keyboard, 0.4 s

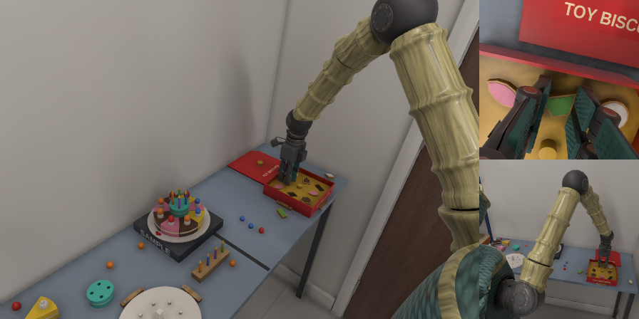R 244 668 963, 1 100 0, 66 -1 75, 26. Base. Camera 714, 5 53 84, 100 -10 0

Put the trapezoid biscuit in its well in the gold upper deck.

> f2 s1 z10
